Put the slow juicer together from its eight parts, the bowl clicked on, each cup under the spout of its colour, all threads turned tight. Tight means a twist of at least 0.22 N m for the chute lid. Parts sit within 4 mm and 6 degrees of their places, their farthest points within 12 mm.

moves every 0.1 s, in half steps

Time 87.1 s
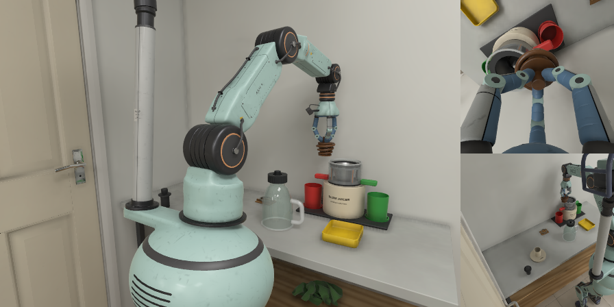C509 R600533533500600502502498600013t500488645i513508645m487509646e540457469

R578506461
R564508469
R542508480
R520504491
hold
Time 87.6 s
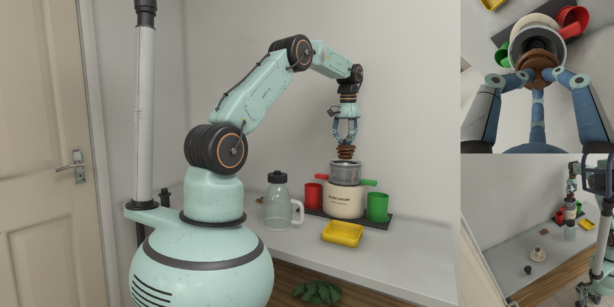C509 R615535526500600502502498600013t500488645i513508645m487509646e548462468

R498498499500500497500
hold
hold
R499518502499498502500t501528481i466482472m536481468
R500538503
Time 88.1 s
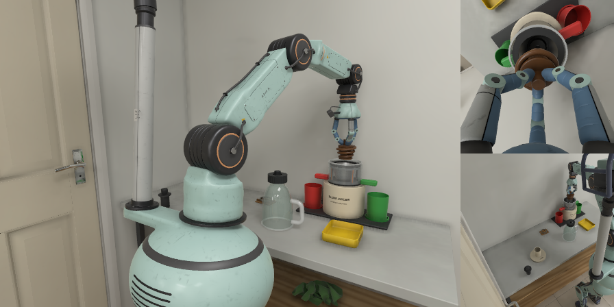C509 R614536525501600501502499600013t500488645i513509645m487509646e548462468

R502546501
R500544500
R500536500
R500528500
R500522500
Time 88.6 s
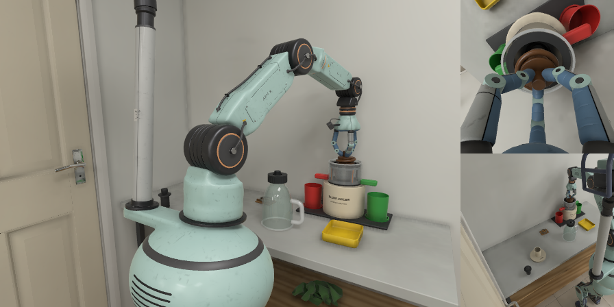C509 R615547526501600501501499600013t500488645i512509645m487509646e550465470

R500520500
R500510500
hold
hold
R500508500
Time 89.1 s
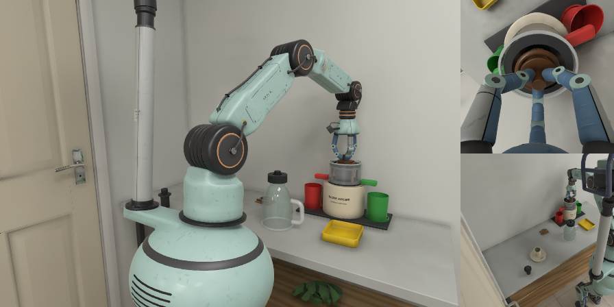C509 R615550526501600501501499600013t500488645i512509645m487509646e550465470

R500518500
R499522502
R500520503t501521487i473485481m530485478
R500514500t500508496i490494495m511494494
R500506500t500499500i501501500m499501500
